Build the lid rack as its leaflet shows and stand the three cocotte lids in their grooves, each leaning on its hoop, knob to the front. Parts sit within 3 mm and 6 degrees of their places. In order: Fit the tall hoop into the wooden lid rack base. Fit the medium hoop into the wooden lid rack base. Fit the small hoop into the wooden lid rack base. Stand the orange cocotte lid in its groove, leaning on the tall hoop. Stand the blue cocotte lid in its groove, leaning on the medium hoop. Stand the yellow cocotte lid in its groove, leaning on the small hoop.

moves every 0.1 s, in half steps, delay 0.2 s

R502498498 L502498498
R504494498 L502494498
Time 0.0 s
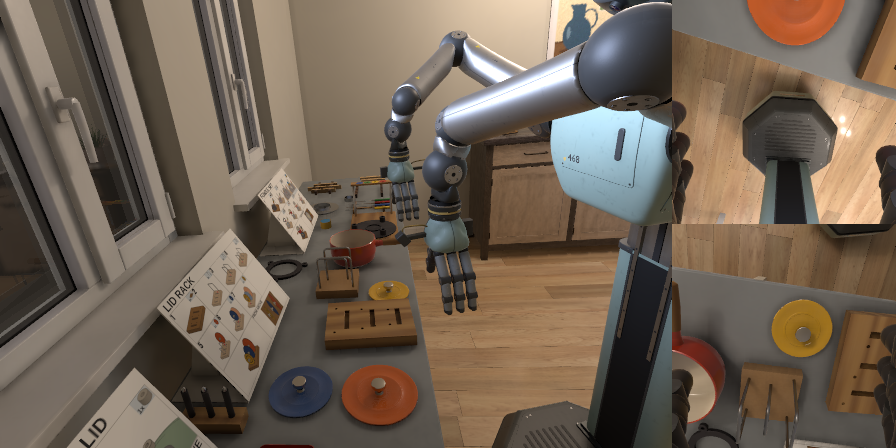C522 R536599522499600500514500401126t500425645i523574647m500574647r477574647e590493563 L541602412500600500486500599126t500576645i523426647m500426647r477426647e575503352

R504482498e496484496 L504482498e498486502
R504466500e496466496 L504466498e498470500
R502452500e496456496 L504454498e500458502
R504446498e498456496 L504450498e500456502
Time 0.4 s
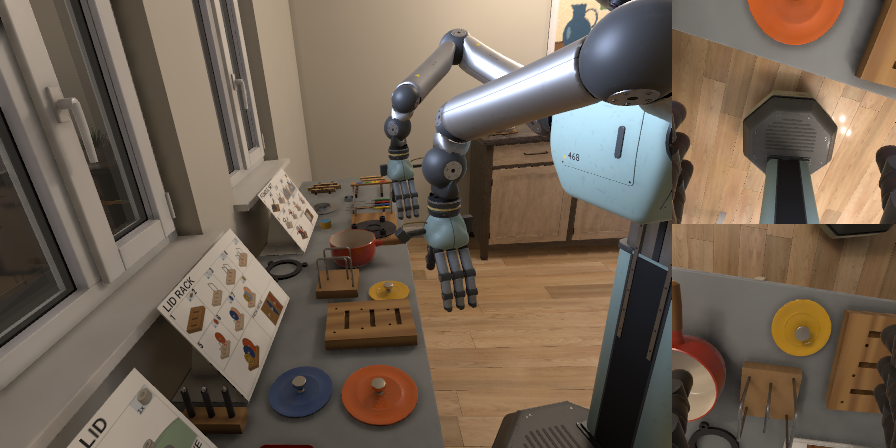C522 R536596522500600500514500401126t500425645i523574647m500574647r477574647e590491563 L541600412500600500486500599126t500576645i523426647m500426647r477426647e575501352

R502448498e498456496 L502450498e500456502
R502458498e496460496 L502456498e498460502
R502460498e494460496 L502460500e498462502
R502460498e494460496 L502460500e498462502
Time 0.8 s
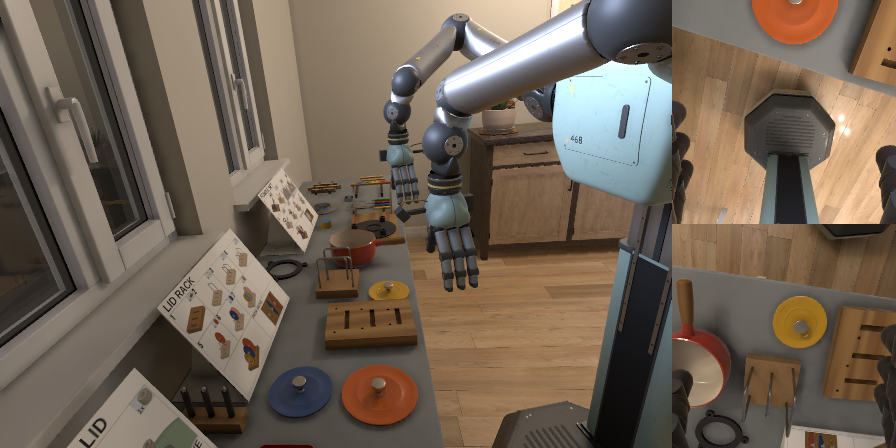C522 R536585522499600500514500401126t500425645i523574647m500574647r477574647e590481563 L541589412500600500486500599126t500576645i523426647m500426647r477426647e576491352

R502458498e496460496 L502460498e498462502
R504460498e496462496 L504462498e498464502
R504466498e492464496 L504468498e496468502
Re490476497 L502482498e494480502
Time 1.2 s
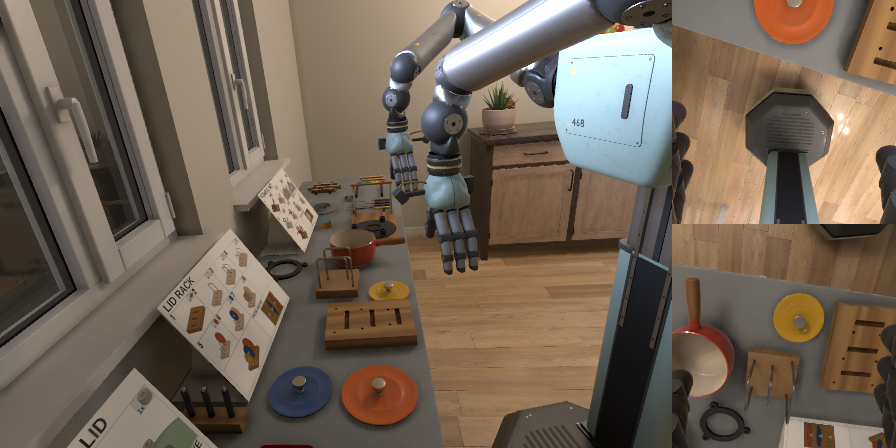C522 R536577522500600500514500401126t500425645i523574647m500574647r477574647e590473563 L541581412500600500486500599126t500576645i523426647m500426647r477426647e576482352

R502496500
hold
hold
hold
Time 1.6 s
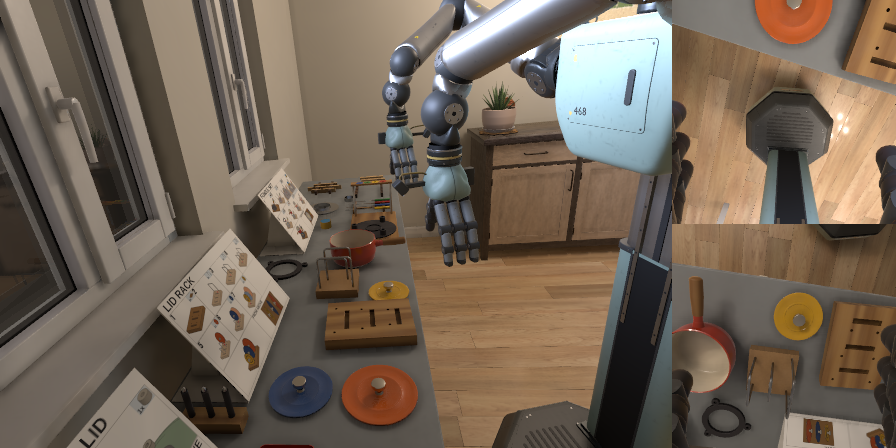C522 R536574522500600500514500401126t500425645i523574647m500574647r477574647e589468563 L541578412500600500486500599126t500576645i523426647m500426647r477426647e575478352

Lt500498500i500503500m500503500r500503500
Lt500502498i500504501m500504501r500504501
Lt500493503i500517505m500517505r500517505
Lt500491503i500517504m500517504r500517504
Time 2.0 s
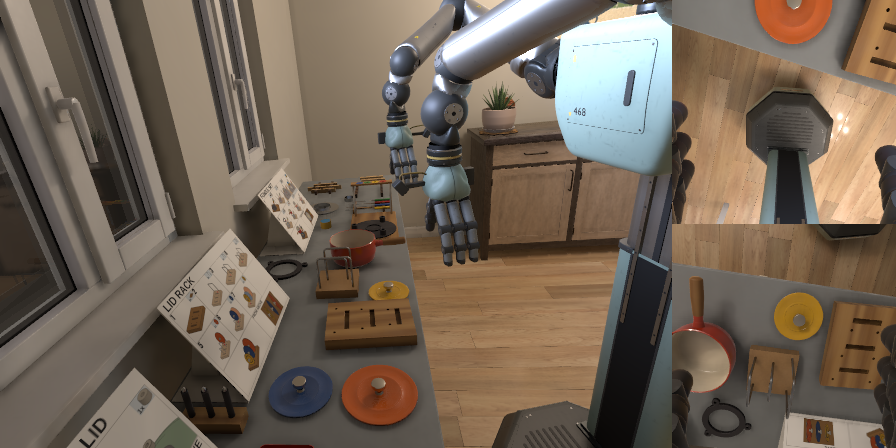C522 R536574522499600500514500401126t500425645i523574647m500574647r477574647e590468563 L541577412500600500486500599126t500575645i523428647m500428647r477428647e575478352

Lt500490503i500517504m500517504r500517504
Li500517502m500517502r500517502
Lt500494501i500517501m500517501r500517501
Lt500494501i500517501m500517501r500517501
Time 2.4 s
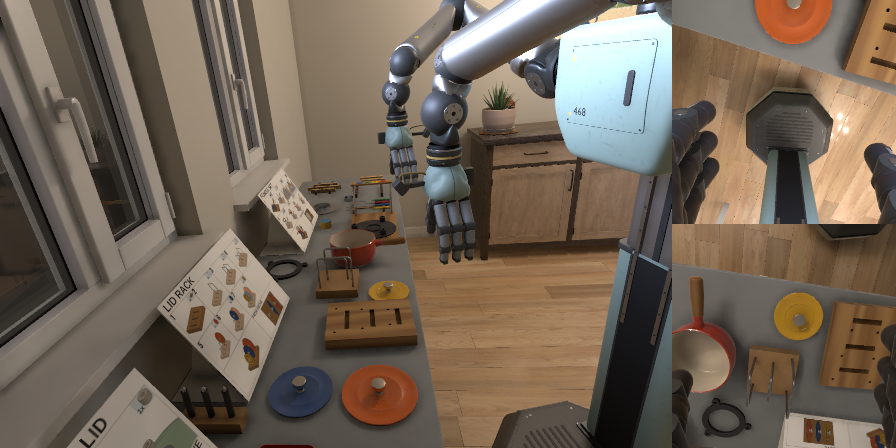C522 R536574522500600500514500401126t500425645i523574647m500574647r477574647e590468563 L541577412500600500486500599103t500567647i523446651m500446651r477446651e575478352

Lt500493501i500517500m500517500r500517500
Lt500493501i500517499m500517499r500517499
Lt500492500i500517498m500517498r500517498
Lt500491500i500516497m500516497r500516497
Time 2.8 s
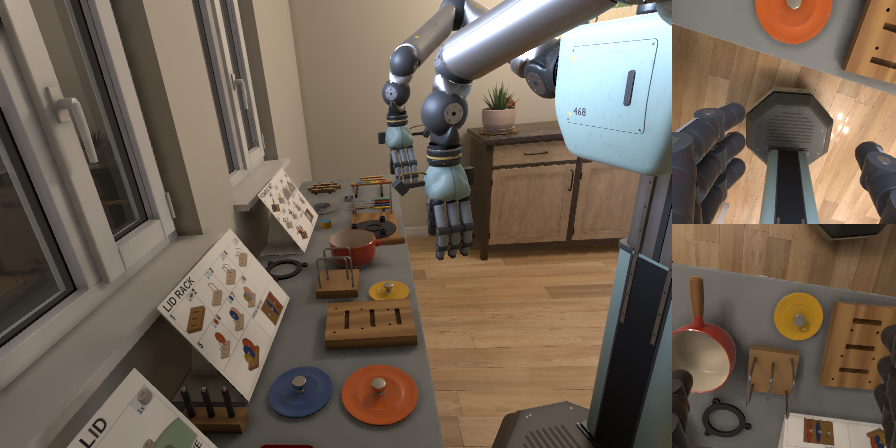C522 R536574522500600500514500401126t500425645i523574647m500574647r477574647e590468563 L541577412500600500486500599076t500561648i523467652m500467652r477467652e575478352

Lt500491499i500516496m500516496r500516496
Lt500490498i500516495m500516495r500516495
L506498498t500490498i500515494m500515494r500515494
L506496496t500490498i500511495m500515494r500511495
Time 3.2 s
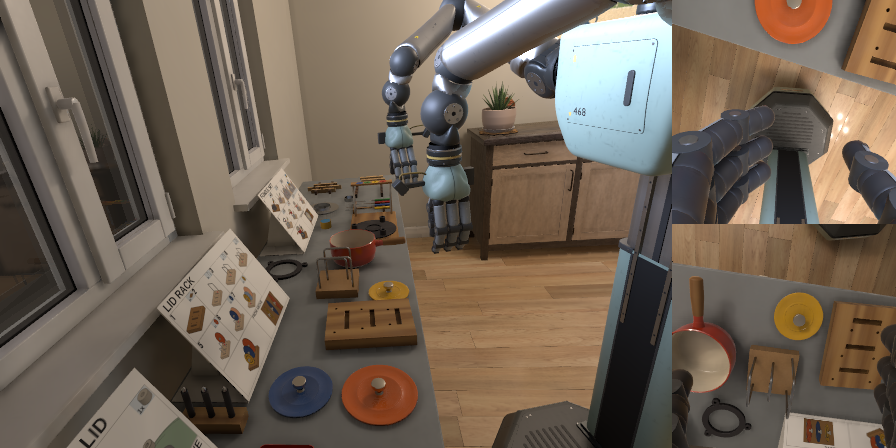C522 R536574522500600500514500401126t500425645i523574647m500574647r477574647e590468563 L541577412500600500486500599047t500551648i523487649m500487649r477487649e575478352

Lt500492497i500508495m500513493r500508495
Lt500494498i500506496m500510494r500506496
Li500504496m500506495r500504496
Li500504496m500505495r500504496
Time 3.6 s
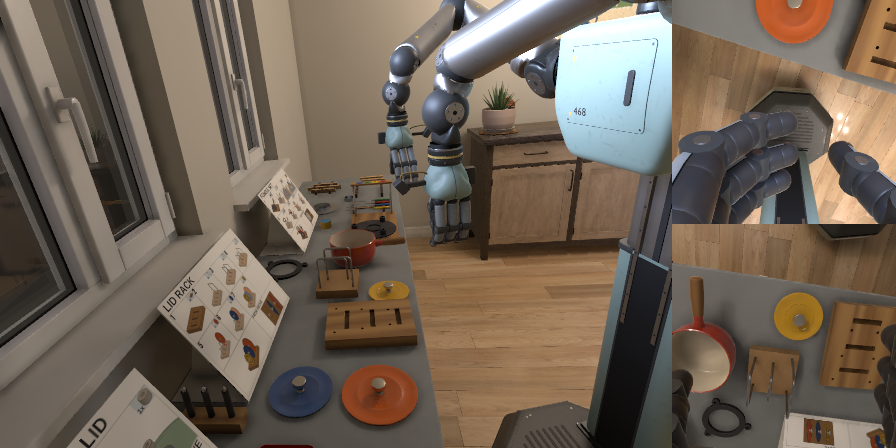C522 R536574522500600500514500401126t500425645i523574647m500574647r477574647e590468563 L542577412500600500486500599018t500540646i523500642m500504641r477500642e575478352

Li500503496m500504496r500503496 B501498499
Li500503496m500503496r500503496 B503491497
Li500502497m500503496r500502497 B507481493
R500500504 Lm500502496 B511472489
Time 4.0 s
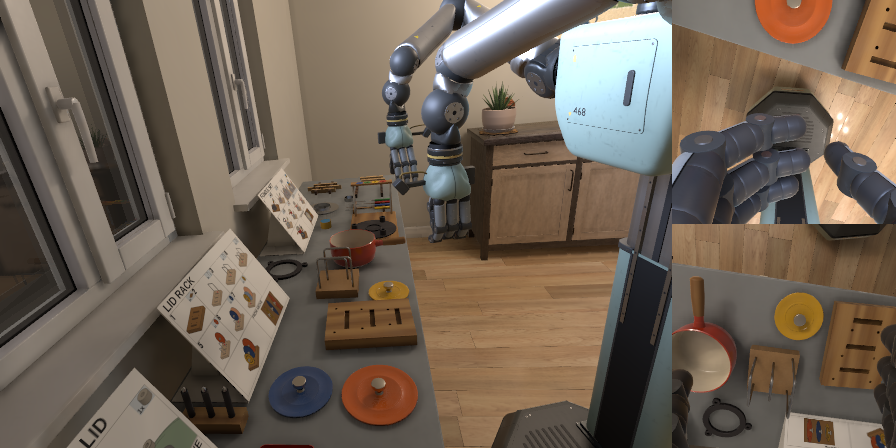C522 R536574522499600500514500401126t500425645i523574647m500574647r477574647e590468563 L541577413500600500487500599010t500538645i523505637m500510635r477505637e575478352

Li500501499m500502496r500501499 B514463485
L499500510m500502495 B517455482
Lm500502495 B520449481
Lm500502495 B521444479
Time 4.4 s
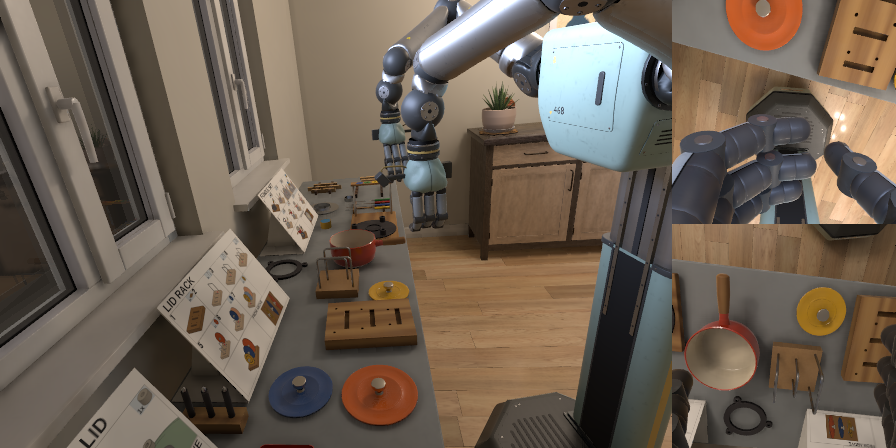C522 R532574539499600500510500401126t500425645i523574647m500574647r477574647e587468576 L533577429500600500490500600007t500538645i523507635m500513630r477507635e566478366

Lm500502495 B521441477
Lm500502495 B522440476
Lm500502495 B522440476
B522441477
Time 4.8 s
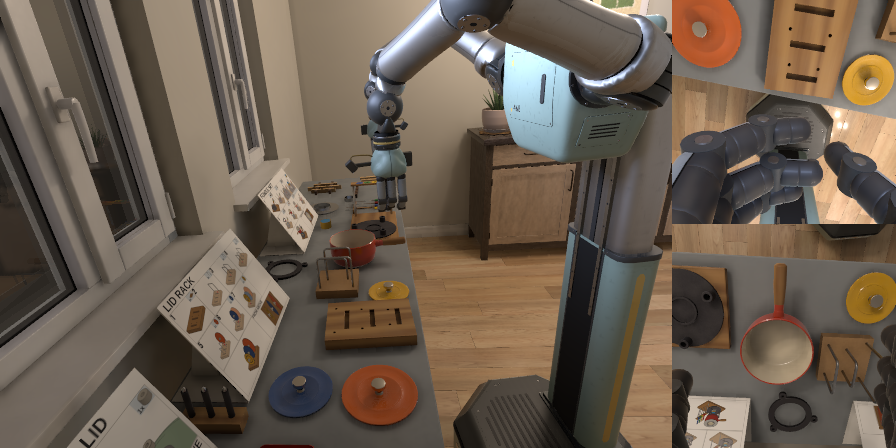C522 R526574572500600500504500400126t500425645i523574647m500574647r477574647e584468603 L520577462500600500497500600004t500538645i523507635m500516624r477507635e550478395

B521444479
Lm500500499 B519449481
B516456483
B514463485
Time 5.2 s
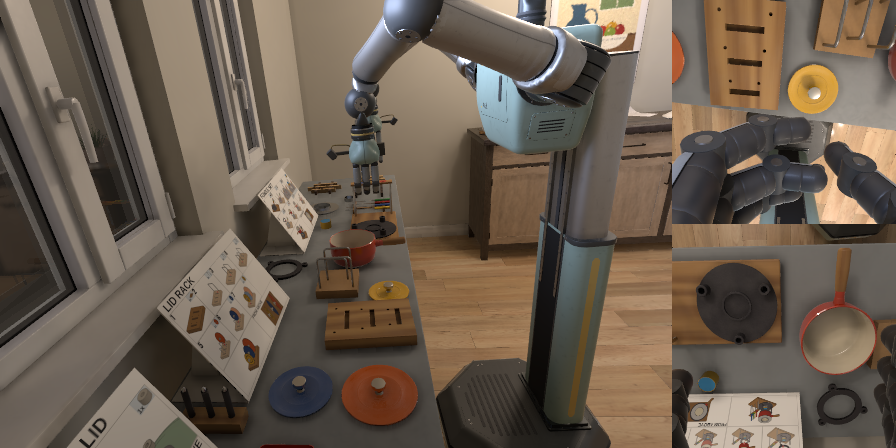C522 R523574605499600499497499400126t500425645i523574647m500574647r477574647e583468632 L509577496500600499504501600003t500538645i523507635m500517620r477507635e534478427

B511472488
B507482493
B503491497
hold
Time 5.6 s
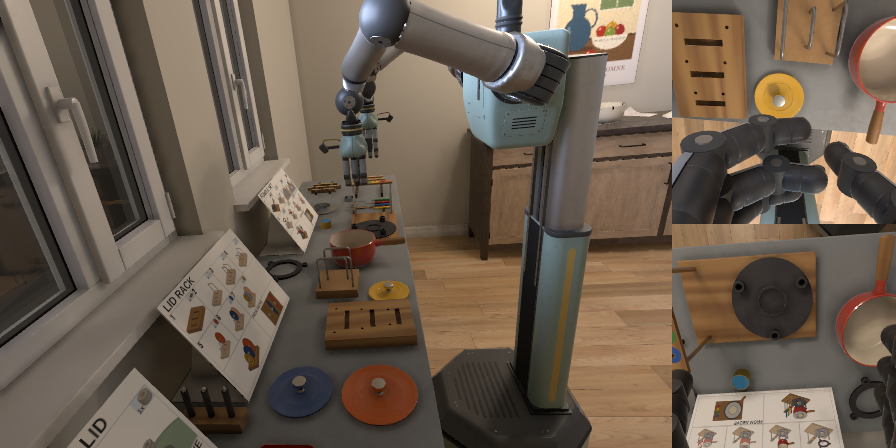C522 R522574624499600499493499400126t500425645i523574647m500574647r477574647e583467651 L504577516500600499508501600003t500538645i523507635m500517619r477507635e525478448

hold
hold
hold
hold
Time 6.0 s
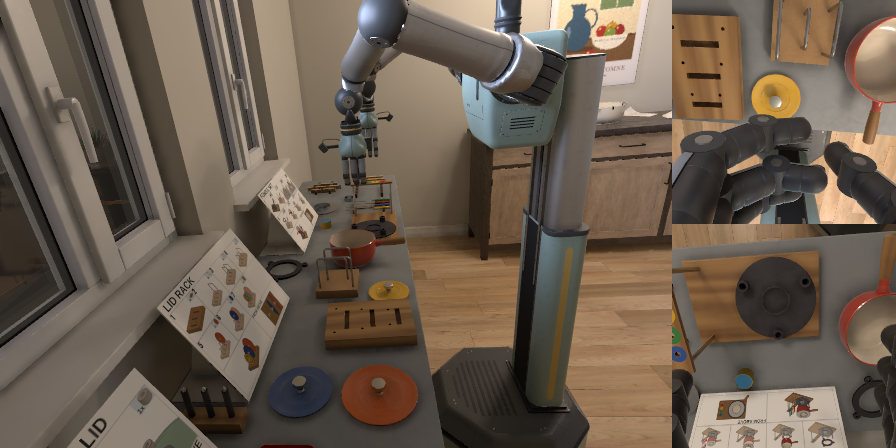C522 R522573624499600500493500400126t500425645i523574647m500574647r477574647e583467654 L504577516500600500508500600003t500538645i523507635m500517619r477507635e524478450

hold
hold
hold
hold
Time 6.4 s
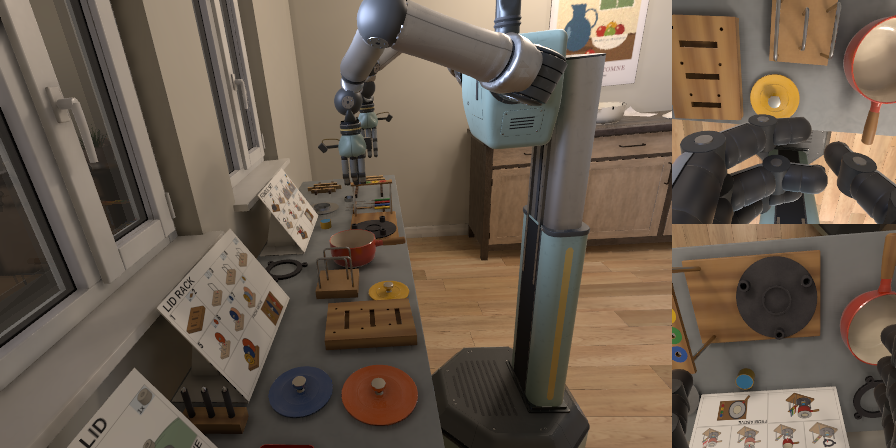C522 R522574626500600500492499400126t500425645i523574647m500574647r477574647e583468654 L504577518500600499508501600003t500538645i523507635m500517619r477507635e524478451

L503498497500460500500
L502498499500420500500
L502500499500408500500e499500504
L501500498500406500500
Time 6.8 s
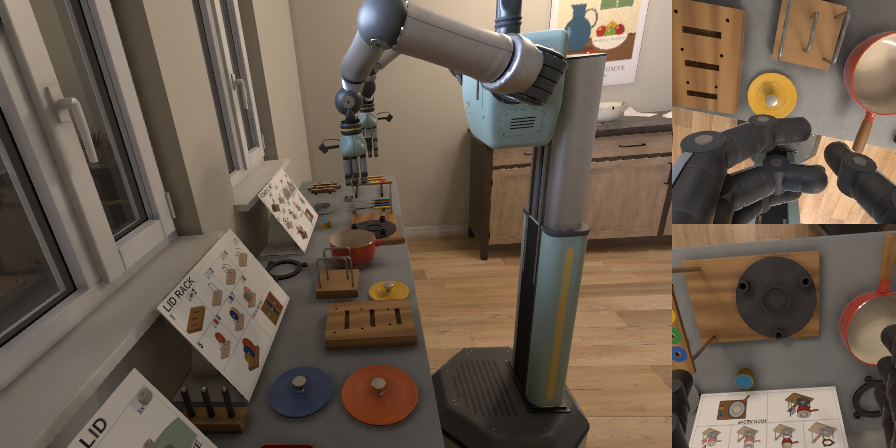C522 R522574625499600500493500400126t500425645i523574647m500574647r477574647e583467654 L504577517500600499487501599003t500538645i523507635m500517619r477507635e523478451

L503498497501406502500e498504501
L503498497500406500500e502492506
L501498498500404500500
L502498499500406500500e497508503
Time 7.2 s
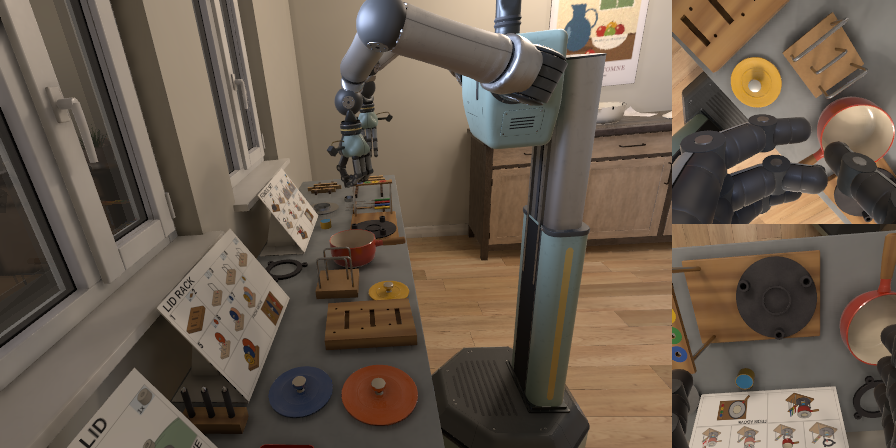C522 R522574625499600500493500400126t500425645i523574647m500574647r477574647e583467654 L504577517500600500426500567003t500538645i523507635m500517619r477507635e523479450

L503500497500404500500e501498504
L501498498500404500500e502494506
L503498497500406500500
L503498497500406500500e496510501
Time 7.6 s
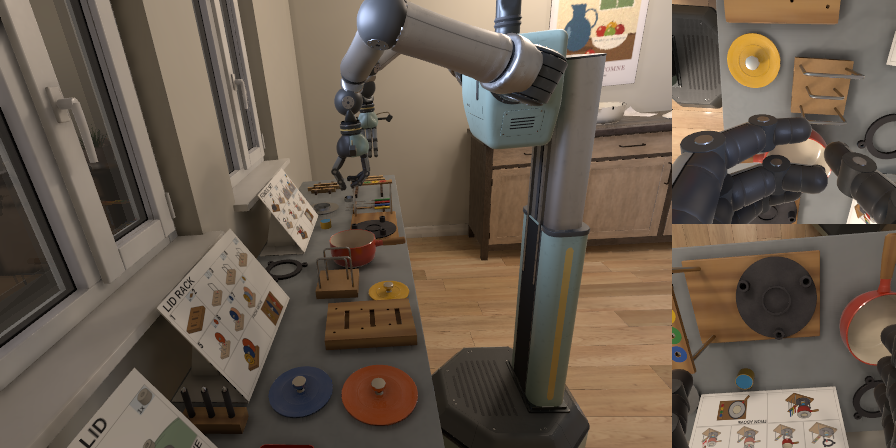C522 R522574625499600500493500400126t500425645i523574647m500574647r477574647e583468654 L504577517500600499400500501003t500538645i523507635m500517619r477507635e523478451

L501500498500406500500e502494506
L499502498500410500500
L496516499502438501500
L487536497508466500500
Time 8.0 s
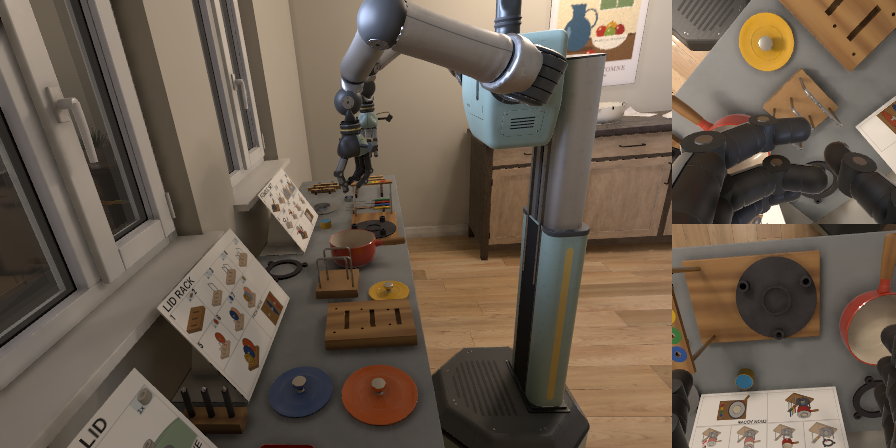C522 R522574625499600500493500400126t500425645i523574647m500574647r477574647e583468654 L504577517501600499424500435003t500538645i523507635m500517619r477507635e523478451

L474558497514476498500
L468574497516472498500
L466580497517470495500
L466582497519470495500
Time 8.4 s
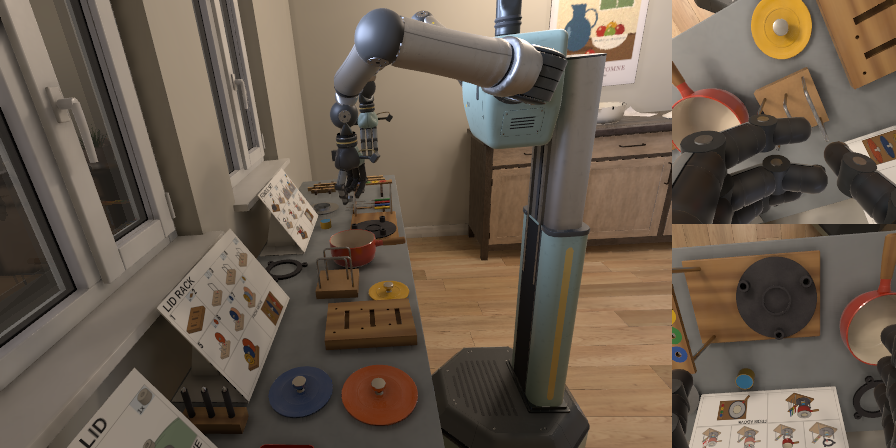C522 R522574625499600500493500400126t500425645i523574647m500574647r477574647e583467654 L499587517501600506446506416003t500538645i523507635m500517619r477507635e521486448

L466584499519470495500
L466582499517470495500
L468582499517470493500
L470582498519470493500
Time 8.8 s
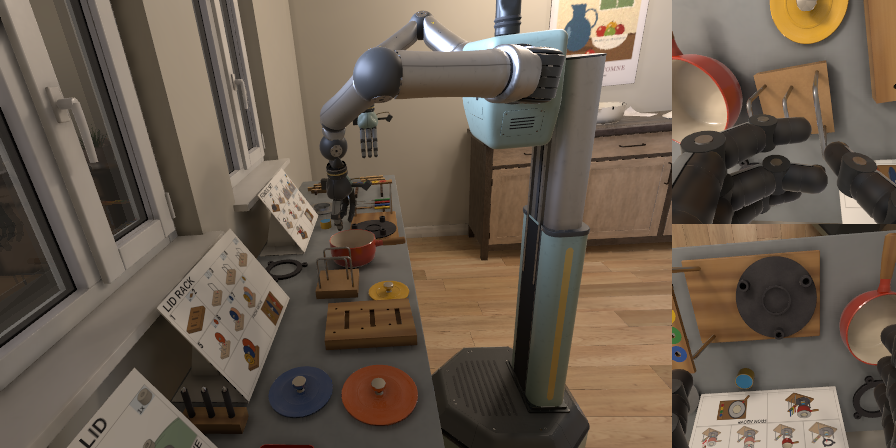C522 R522574625499600500493500400126t500425645i523574647m500574647r477574647e583468654 L492606518503598520467520408003t500538645i523507635m500517619r477507635e519502443

L481574497517474493500
L491556496513480494500
L499530498
L502508499502496499500
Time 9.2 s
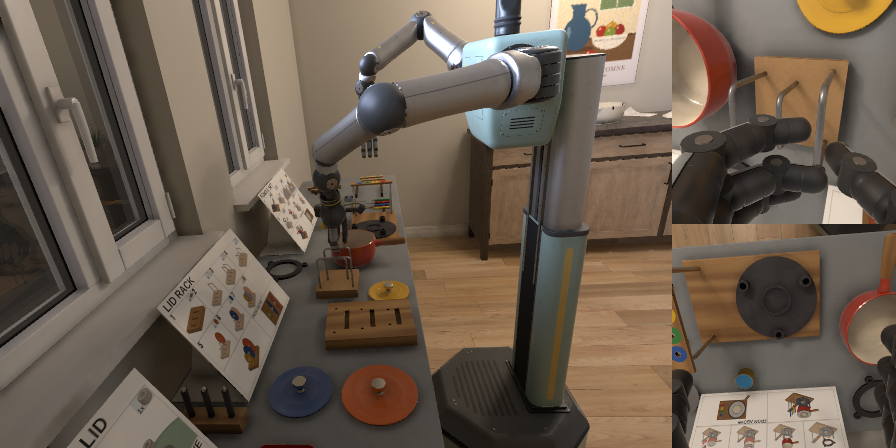C522 R522574625499600500493500400126t500425645i523574647m500574647r477574647e583468654 L486623518504595532488532406003t500538645i523507635m500517619r477507635e520517440

hold
hold
hold
hold
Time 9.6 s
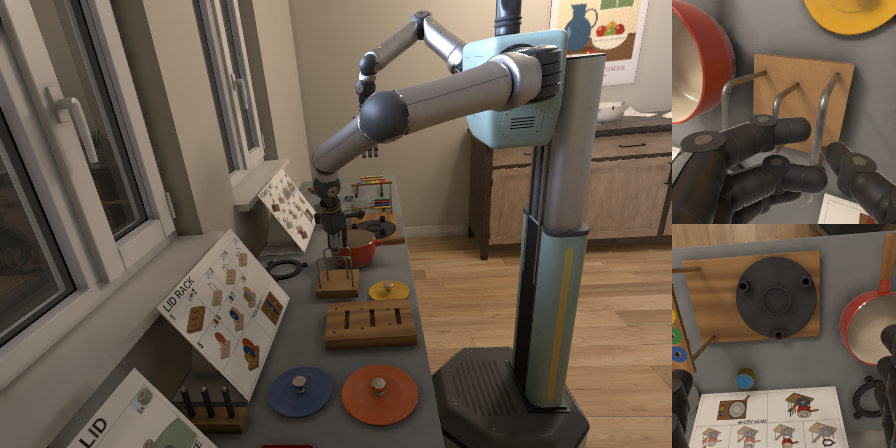C522 R522574625499600500493500400126t500425645i523574647m500574647r477574647e583468654 L486626518503594534492534406003t500538645i523507635m500517619r477507635e520521439

hold
L502496499
hold
L502498499
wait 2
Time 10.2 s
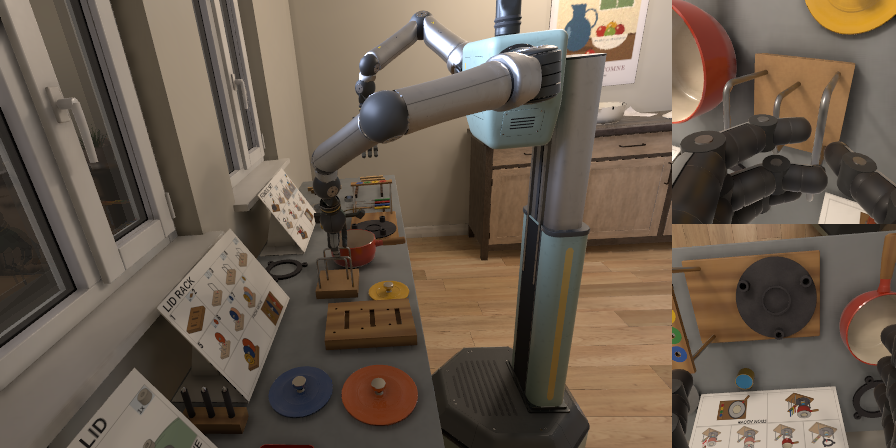C522 R522574625499600500493500400126t500425645i523574647m500574647r477574647e583468654 L486625518503594534492534406003t500538645i523507635m500517619r477507635e520521439

L504510499e500500506
L504520501
L504528501
L506534500
L504532501502500501500
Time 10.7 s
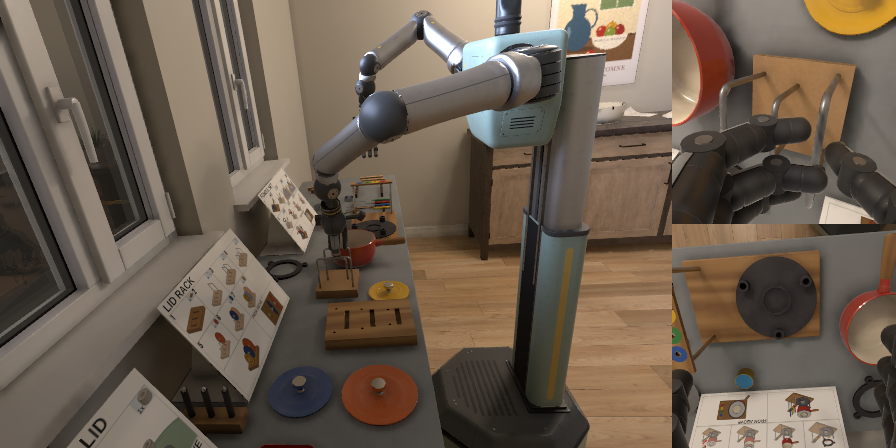C522 R522574625499600500493500400126t500425645i523574647m500574647r477574647e583467654 L486628519503594534492534406003t500538645i523507635m500517619r477507635e520522440

L504524499
L501512498
hold
hold
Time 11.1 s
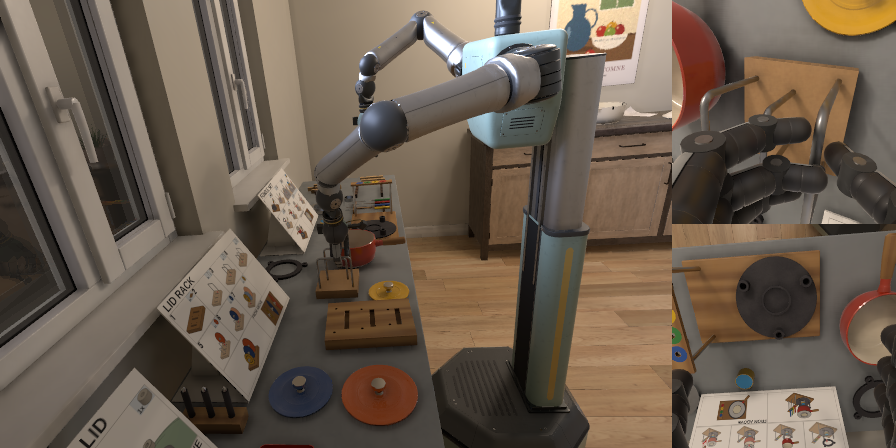C522 R522574625499600500493500400126t500425645i523574647m500574647r477574647e583467654 L486635519503594534492535407003t500538645i523507635m500517619r477507635e520526441

L504500499t500490500
Lt500489502m500499502
Lt500482498
Lt500482497m500499503
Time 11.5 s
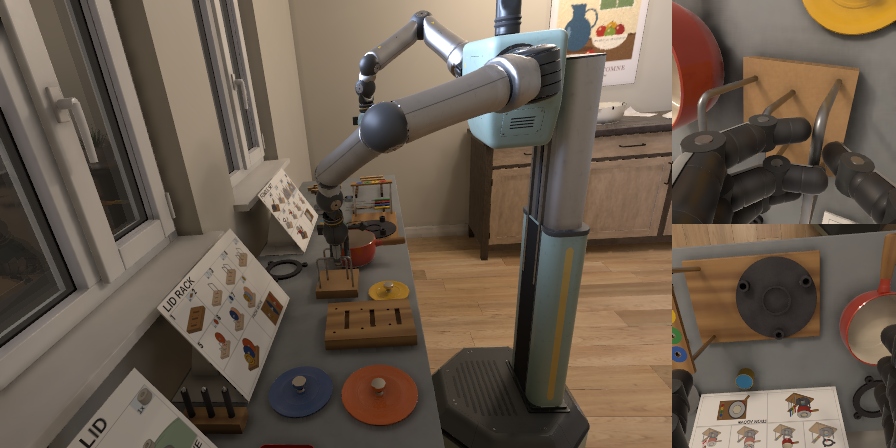C522 R522574625499600500493500400126t500425645i523574647m500574647r477574647e583467654 L486635519503594534492535407000t500534645i523507635m500517619r477507635e520527441

Lt500481496
Lt500482495m500499503
Lt500481494m500501501r500500499
L501500498500500500500t500481492i500501498m500502499r500501498
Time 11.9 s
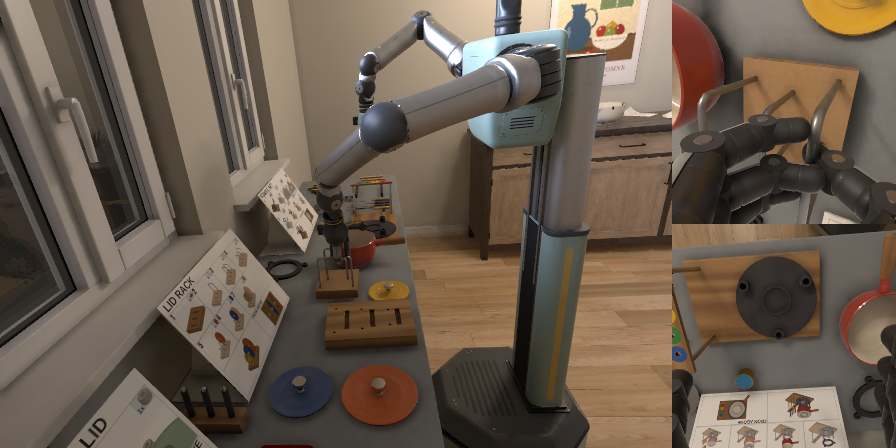C522 R522574625499600500493500400126t500425645i523574647m500574647r477574647e583467654 L487635519503594534492534406000t500521645i523506635m500515620r477506635e520527441

L502500499i500503497r500503497
Li500504496r500504497
Lt500483493i500506495r500506496
Li500507495r500507496
hold
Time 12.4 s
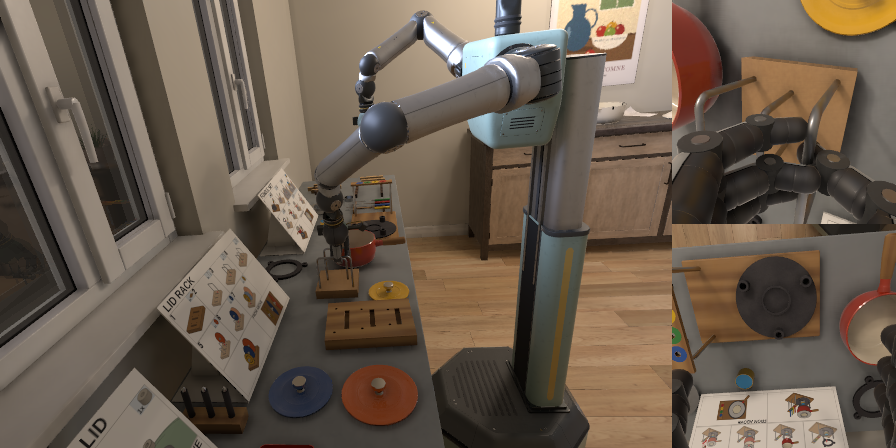C522 R522574625499600500493500400126t500425645i523574647m500574647r477574647e583467654 L487636519503594534492534406000t500518644i523506634m500513619r477506634e520527441

hold
L502476499
L502456499i500502500r500501500
L501448498498492501500
L503452495496484499500i500504500r500502499
L501456489495474497500i500506498r500504497e498478492
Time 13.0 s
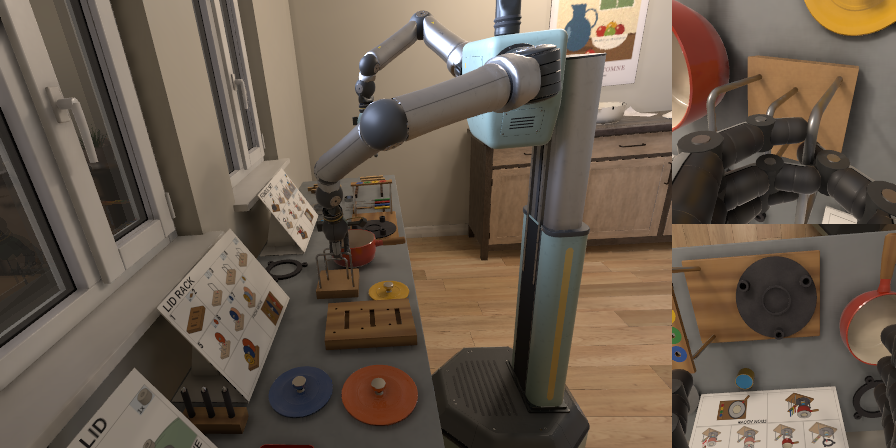C522 R522574625499600500493500400126t500425645i523574647m500574647r477574647e583467654 L486631519503594534492535407000t500518644i523506635m500513619r477506635e520524440

L496464480493468498500i500507497r500506496e501478489
L495476468493464498500i500507495r500507495e504488484
L493484460495464497500e507494479
L494492456496464499500
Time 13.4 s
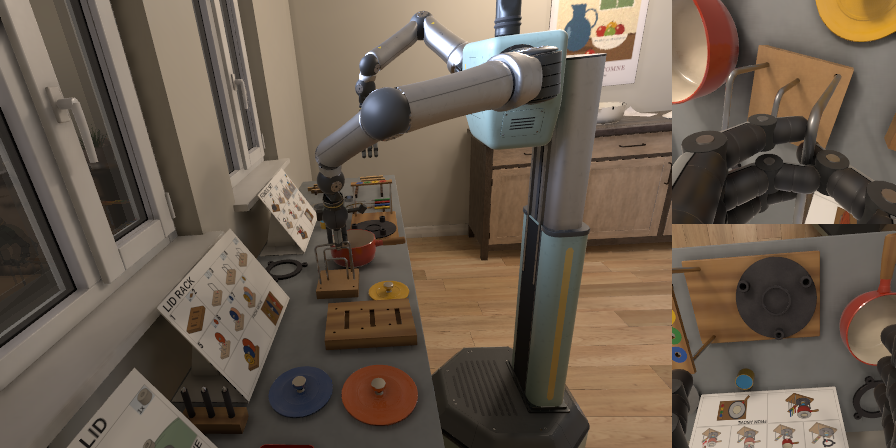C522 R522574625500600500493500400126t500425645i523574647m500574647r477574647e583468654 L486622517498595531509531405000t500518644i523507636m500513619r477505636e521519437

L492494457496462501500
L494494456496464499500
L492494457496464499500
L492494458496462501500
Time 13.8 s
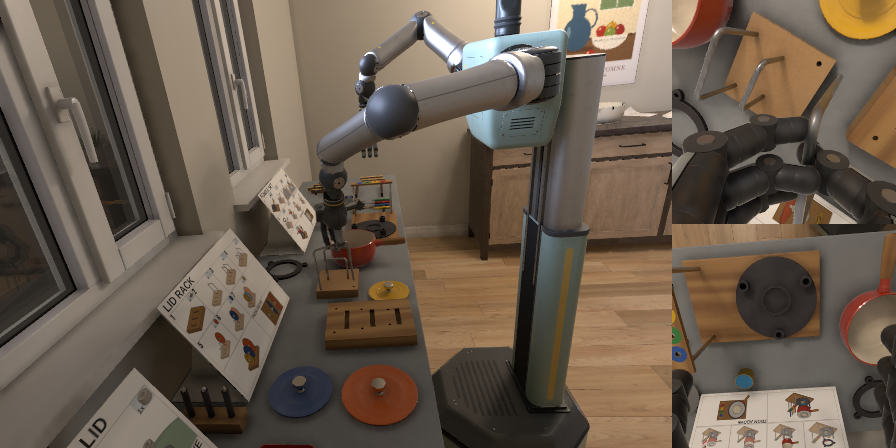C522 R522574625499600500493500400126t500425645i523574647m500574647r477574647e583468654 L484620508491596526536527411000t500518644i523507636m500513619r477506635e523518430

L492494458497464503500
L492494457499464502500
L492494458499462502500e511498480
L492494457499462504500e511494480
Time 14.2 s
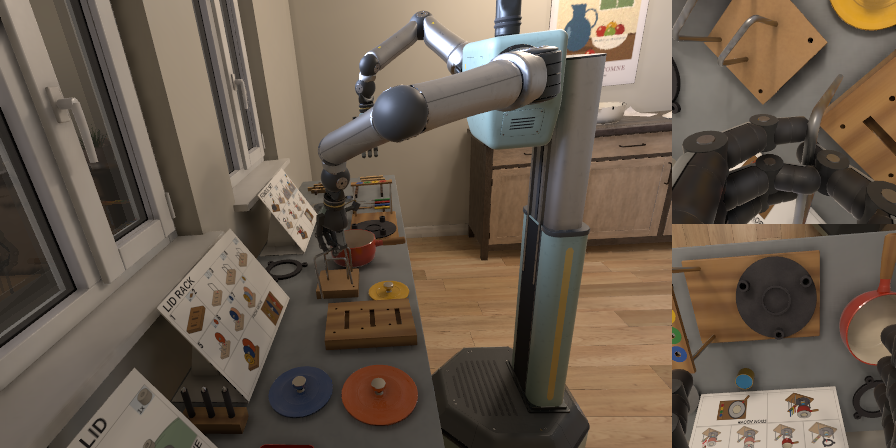C522 R522574625499600500493500400126t500425645i523574647m500574647r477574647e583468654 L482619500485597520557525422000t500518644i523507636m500513619r477506635e526519425

L492492457499464504500
L492494457501464504500
L492494458502464506500
L492494458502464506500
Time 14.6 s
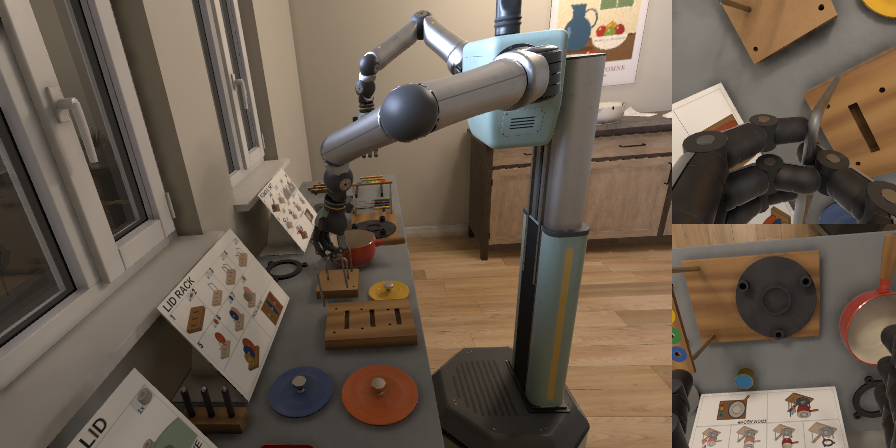C522 R522574625499600500493500400126t500425645i523574647m500574647r477574647e583467654 L479618489477596513578527443000t500518644i523507636m500513619r477506635e529518420

L492494458504464505500
L494500458504462505500
L495508462504462507500
L497522474504464507500
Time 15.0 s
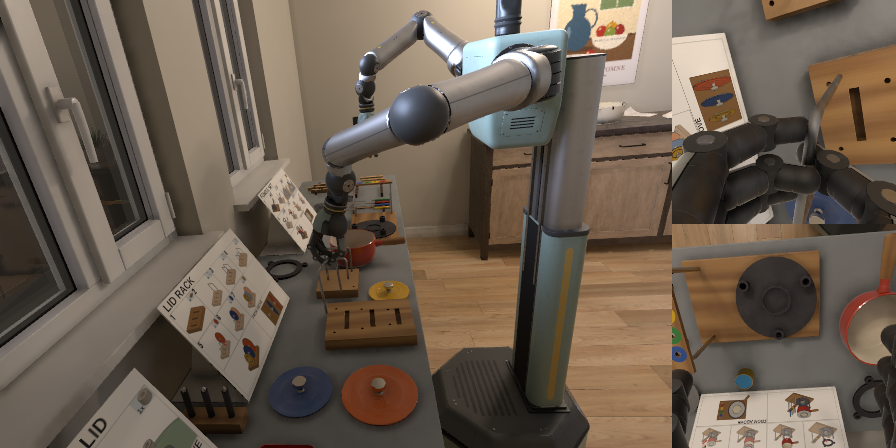C522 R522574625499600500493500400126t500425645i523574647m500574647r477574647e583467654 L477617480470595508589531467000t500518644i523507636m500513619r477506635e533519415

L499532488504468507500e496520509
L501522498502480506500e493508510
Le497506505
hold
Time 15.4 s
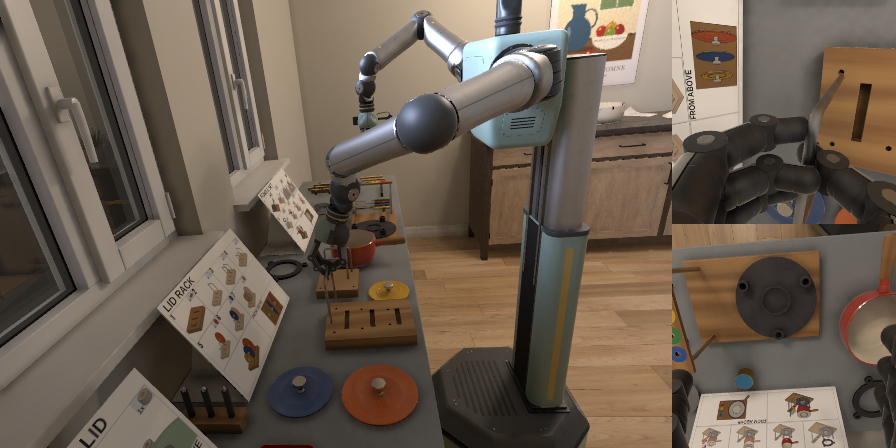C522 R522574625499600500493500400126t500425645i523574647m500574647r477574647e583468654 L476622474464593502593536493000t500518644i523507636m500513619r477506635e535523413

hold
L504506499
L506516500498498499500
L506520500
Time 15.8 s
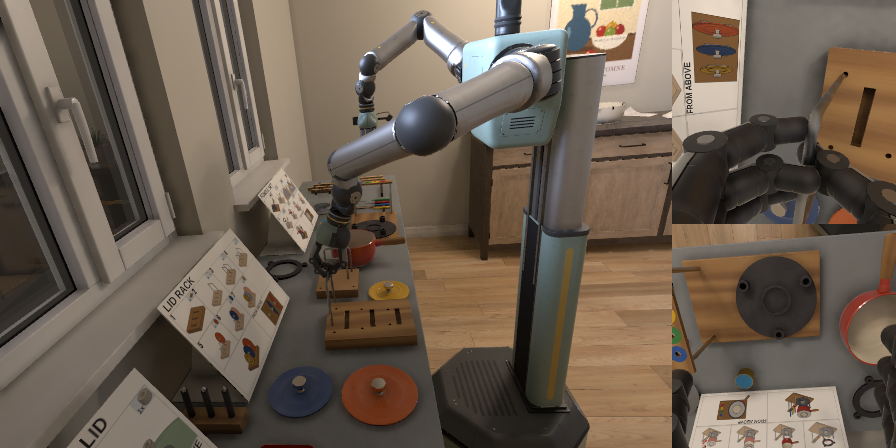C522 R522574625499600500493500400126t500425645i523574647m500574647r477574647e583467654 L476623474463593501593537496000t500518644i523507636m500513619r477506635e534524414

L507516502
L506510500498500501500
hold
hold
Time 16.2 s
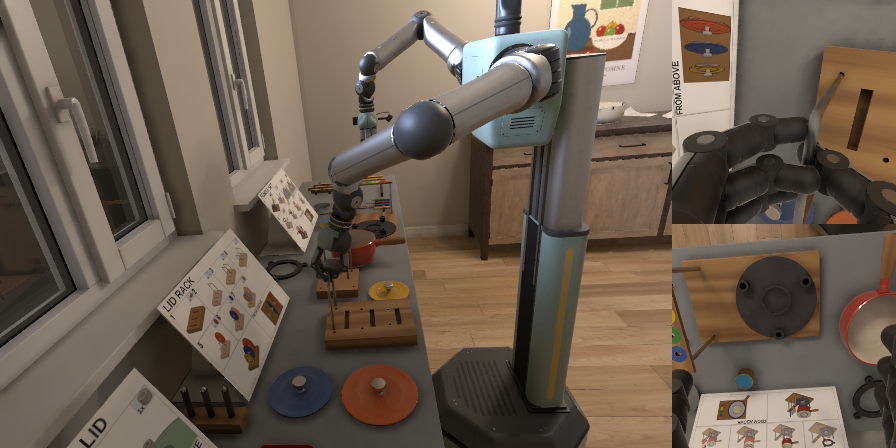C522 R522574625499600500493500400126t500425645i523574647m500574647r477574647e583467654 L477627475463593500593536497000t500518644i523507636m500513619r477506635e534526415

hold
L500502500
L500506500
L502508499
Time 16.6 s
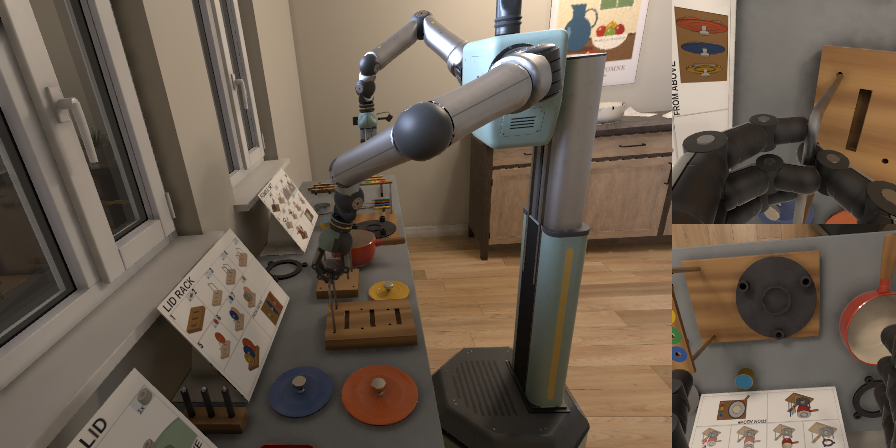C522 R522574625499600500493500400126t500425645i523574647m500574647r477574647e583467654 L477628475463593499593537496000t500518644i523507636m500513619r477506635e534526415

L502506499498500501500
hold
L504500501
hold
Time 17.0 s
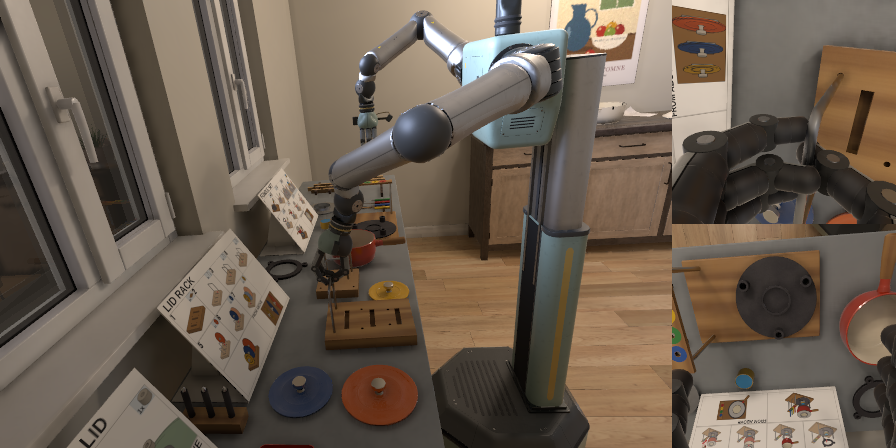C522 R522574625499600500493500400126t500425645i523574647m500574647r477574647e583467654 L476629475463593498593537496000t500518644i523507636m500513619r477506635e533527416

hold
L502506499
L502514499e496506507
L502518499e496508507
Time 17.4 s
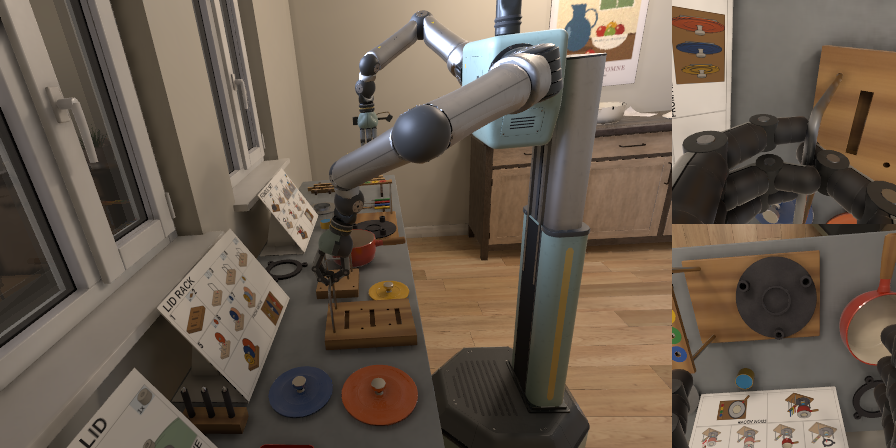C522 R522574625499600500493500400126t500425645i523574647m500574647r477574647e583467654 L477630475463593498593537496000t500518644i523507636m500513619r477506635e533527416

L501516498e496506507
L501510498
hold
hold
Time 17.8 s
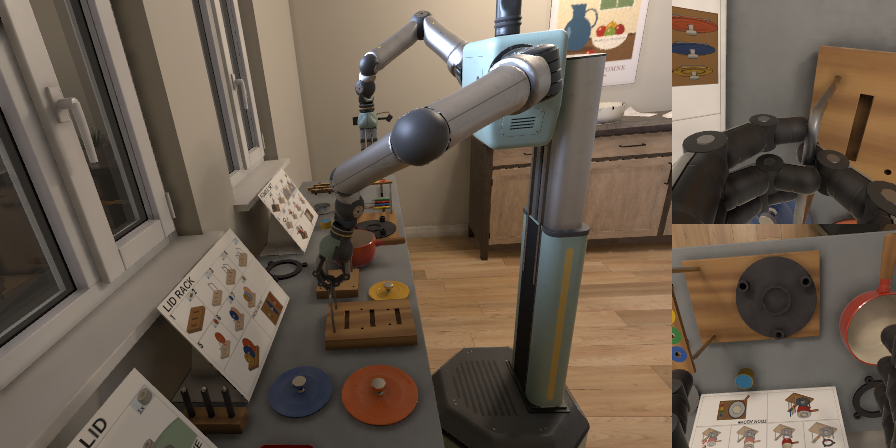C522 R522574625499600500493500400126t500425645i523574647m500574647r477574647e583468654 L477634475463593498593537496000t500518644i523507636m500513619r477506635e533529417

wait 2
Lt500514501i500499498r500502499
Lt500513500i500498498m500503500r500503497
Lt500513500i500497499
Lt500513499i500499500m500500501
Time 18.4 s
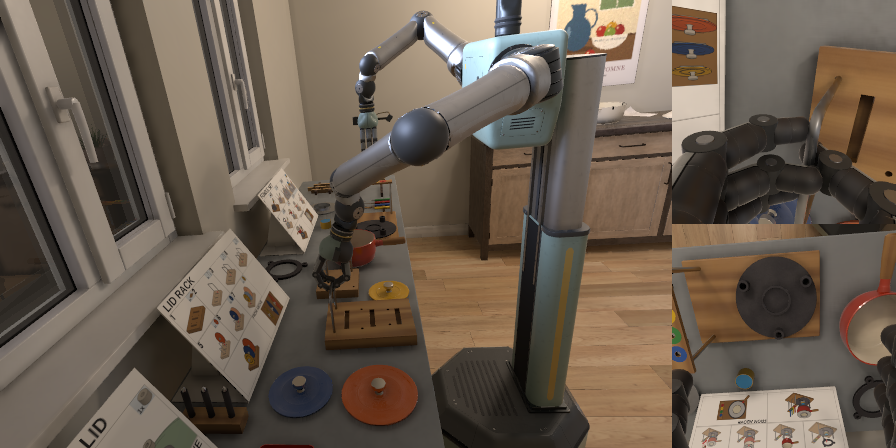C522 R522574625499600500493500400126t500425645i523574647m500574647r477574647e583468654 L477634475463593498593537496000t500523645i523507635m500515618r477507635e533529418

hold
Lt500505500i500502500r500501500
Lt500501500r500500501
Lr500499502
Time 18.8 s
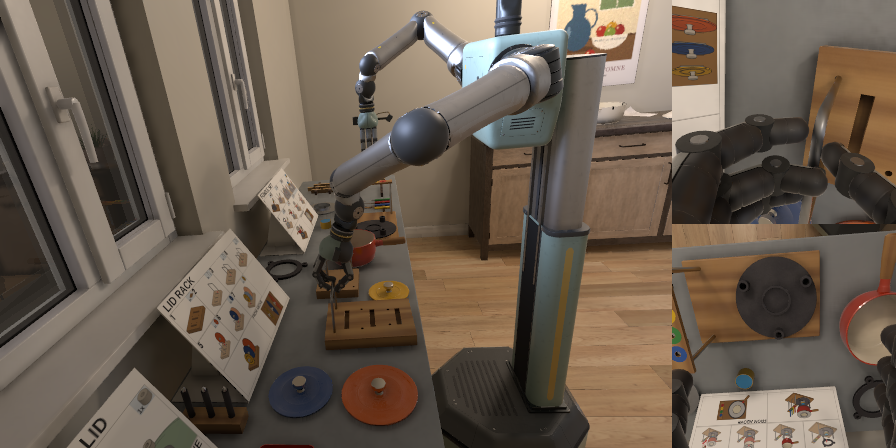C522 R522574625499600500493500400126t500425645i523574647m500574647r477574647e583468654 L477634475463593498593537496002t500536644i523505634m500517617r477508633e533529418

Lr500498502
Lr500499501
hold
Lr500500499
L502496499
L502474499
L502452499500502500500
L504444507499514496500
